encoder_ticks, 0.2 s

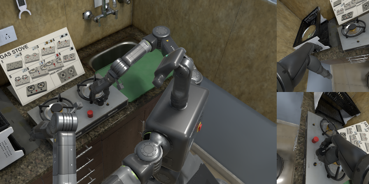R joints 98 45 -97 124 66 -57 45, 419 -72 955, -1 0 -100, 75 66 -1, 27, tips 15 25 124, 24 67 126, 7 67 125, -10 43 56, -22 41 51. L joints 90 75 -54 127 80 -93 48, 394 309 1110, 0 0 -100, -100 0 0, 96, tips 15 12 123, 21 -106 124, 4 -106 125, -13 -107 122, -28 -104 102. Torso joints 279. Base. Camera -129 724 2039, 27 -63 -72, -89 -45 6
3159,2565,945,3455,2796,1399,2562,27,15,25,124,24,67,126,7,67,125,-10,43,56,-22,41,51,3067,2901,1437,3488,2964,985,2596,96,15,12,123,21,-106,124,4,-106,125,-13,-107,122,-28,-104,102,279,0,0,2048

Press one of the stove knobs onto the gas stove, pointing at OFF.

3157,2445,959,3388,2764,1360,2652,12,19,60,111,21,48,120,6,52,119,-10,43,56,-21,41,51,3065,2902,1437,3489,2963,987,2596,96,15,12,123,21,-106,124,4,-106,125,-13,-107,122,-28,-104,102,281,0,0,2048
